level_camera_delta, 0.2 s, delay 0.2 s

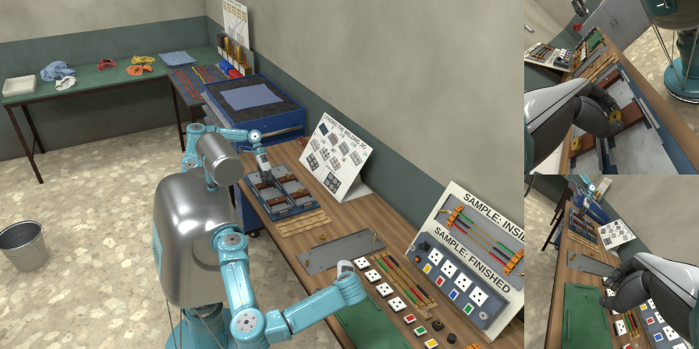R 219 1007 820, 6 97 25, 20 -26 94, 22, tips 15 29 124, 22 65 125, 4 65 125. L -28 1134 1561, 0 100 0, -51 0 86, 18, tips 16 -29 124, 24 -62 125, 6 -63 125. Base. Camera 1198, -2 57 82, 100 4 0

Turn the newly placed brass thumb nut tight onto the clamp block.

R500500500500500500501t500500500i500500500m500500500 L500500500501611500485t502471488i497514495m499517492 B500500500
